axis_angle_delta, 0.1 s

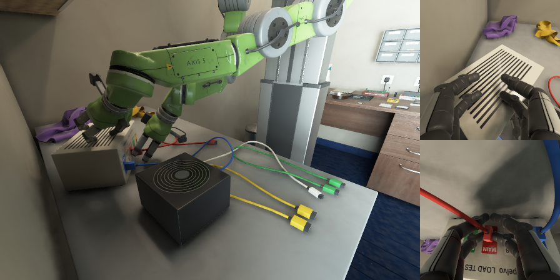R 579 -143 39, 41 -46 -79, 66 75 -9, 0, tips 18 -8 147, 18 8 147, -18 9 143, -18 -14 145. L 671 -159 141, 14 -79 -59, -99 -17 0, 36, tips 18 26 147, 18 -26 147, -18 -23 146, -18 27 146. Base. Camera 785 400 325, -62 -67 -41, -72 69 -2

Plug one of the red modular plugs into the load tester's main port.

right position: 0.1 -0.1 -0.2; rotation: 0.42 0.89 -0.17 0.3; gripper: 0.3; thumb: 0.0 -0.2 0.0; index: 0.0 0.2 0.0; middle: 0.0 0.1 0.0; ring: 0.0 -0.1 0.0
left position: -0.1 -0.1 -1.1; rotation: 0.98 -0.10 -0.19 0.4; gripper: 3.7; thumb: 0.0 0.0 0.0; index: 0.0 0.0 0.0; middle: 0.0 -0.8 0.1; ring: 0.0 0.0 0.1
base: 0.0 0.0 0.0
